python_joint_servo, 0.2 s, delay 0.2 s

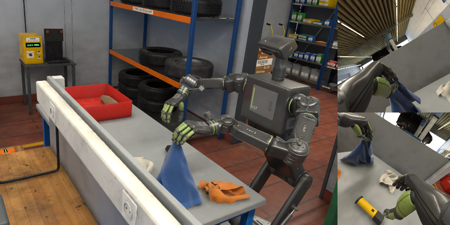R joints 66 58 -56 119 57 -68 50, 510 -186 1044, 15 20 -97, 97 17 18, 69, tips 15 5 124, 21 89 126, 4 89 126, -13 90 122, -27 91 109. L joints 68 32 -68 97 1 -54 77, 676 85 1086, 70 -18 -69, -71 0 -71, 0, tips 16 -44 122, 22 -59 125, 4 -57 124, -13 -54 122, -28 -56 109. Torso joints 431. Base. Camera 1393 1080 1670, -52 -78 -36, -84 53 8
right.servo_j([1.152, 1.013, -0.973, 2.082, 0.995, -1.187, 0.880])
right.gripper.move(0.069)
right.move_thumb(0.015, 0.005, 0.124)
right.move_index(0.021, 0.089, 0.126)
right.move_middle(0.004, 0.089, 0.126)
right.move_ring(-0.013, 0.090, 0.122)
right.move_little(-0.027, 0.091, 0.109)
left.servo_j([1.192, 0.563, -1.181, 1.688, 0.016, -0.941, 1.338])
left.gripper.move(0.000)
left.move_thumb(0.016, -0.044, 0.122)
left.move_index(0.022, -0.059, 0.125)
left.move_middle(0.004, -0.057, 0.124)
left.move_ring(-0.013, -0.054, 0.122)
left.move_little(-0.028, -0.056, 0.109)
torso.move(0.431)
base.move(0.000, 0.000, 0.000)

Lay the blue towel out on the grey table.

right.servo_j([1.151, 1.013, -0.974, 2.082, 0.994, -1.185, 0.880])
right.gripper.move(0.070)
right.move_thumb(0.015, 0.004, 0.124)
right.move_index(0.021, 0.090, 0.126)
right.move_little(-0.027, 0.092, 0.109)
left.servo_j([1.269, 0.549, -1.141, 1.796, 0.059, -1.070, 1.283])
left.move_thumb(0.017, -0.059, 0.114)
left.move_index(0.020, -0.045, 0.120)
left.move_middle(0.005, -0.053, 0.123)
left.move_little(-0.028, -0.055, 0.109)
